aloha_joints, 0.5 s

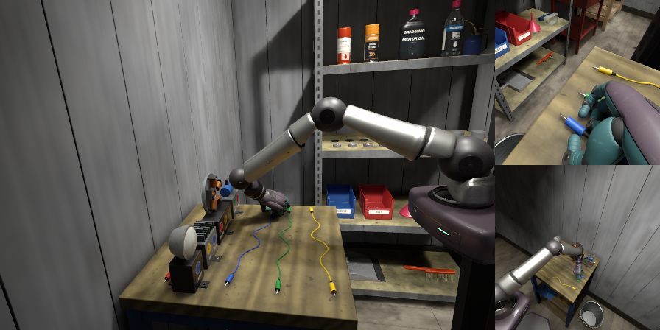R joints 25 71 3 55 146 -88 3, 503 -342 -3, -4 -45 -89, -100 10 0, 15, tips 17 26 106, 17 68 108, 6 44 74, -10 40 66, -21 39 60. Torso joints 699. Base. Camera 625 691 498, -3 -96 -29, -100 5 -7
[0.436, 1.235, 0.052, 0.955, 2.541, -1.542, 0.057, 0.15, 0.017, 0.026, 0.106, 0.017, 0.068, 0.108, 0.006, 0.044, 0.074, -0.010, 0.040, 0.066, -0.021, 0.039, 0.060, 0.699, 0.000, 0.000, 0.000]

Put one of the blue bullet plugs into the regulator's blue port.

[0.455, 1.249, 0.093, 0.940, 2.506, -1.567, 0.074, 0.06, 0.017, 0.031, 0.106, 0.018, 0.060, 0.108, 0.006, 0.044, 0.074, -0.010, 0.040, 0.066, -0.021, 0.039, 0.060, 0.698, 0.000, 0.000, 0.000]
